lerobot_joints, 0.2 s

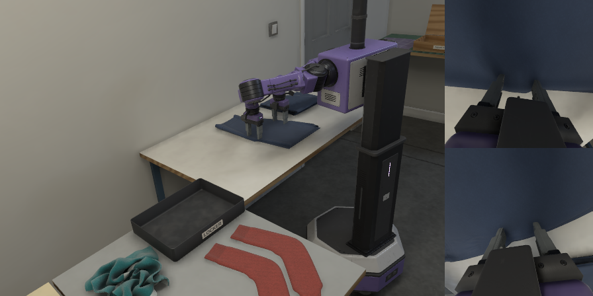R joints 79 -7 79 73 -69 -92 7, 428 133 21, 0 0 -100, 98 19 -1, 60. L joints 111 81 44 122 -79 -79 -15, 383 347 21, -1 0 -100, -98 -20 1, 60. Torso joints 751. Base. Camera -1062 1425 900, 76 -46 -46, -56 -82 -10
{"right_j1.pos": 79.3, "right_j2.pos": -6.6, "right_j3.pos": 78.5, "right_j4.pos": 72.5, "right_j5.pos": -69.5, "right_j6.pos": -92.3, "right_j7.pos": 7.3, "right_grip.pos": 64, "left_j1.pos": 110.8, "left_j2.pos": 81.1, "left_j3.pos": 43.5, "left_j4.pos": 122.0, "left_j5.pos": -79.1, "left_j6.pos": -78.7, "left_j7.pos": -14.5, "left_grip.pos": 64, "t1.pos": 751.0, "forward.pos": 0.0, "left.pos": 0.0, "turn_left.pos": 0.0}

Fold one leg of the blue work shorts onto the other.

{"right_j1.pos": 79.0, "right_j2.pos": -6.5, "right_j3.pos": 78.8, "right_j4.pos": 72.6, "right_j5.pos": -70.0, "right_j6.pos": -92.4, "right_j7.pos": 7.4, "right_grip.pos": 64, "left_j1.pos": 110.7, "left_j2.pos": 81.1, "left_j3.pos": 43.5, "left_j4.pos": 121.9, "left_j5.pos": -79.2, "left_j6.pos": -78.5, "left_j7.pos": -14.6, "left_grip.pos": 64, "t1.pos": 751.1, "forward.pos": 0.1, "left.pos": 0.0, "turn_left.pos": 0.0}
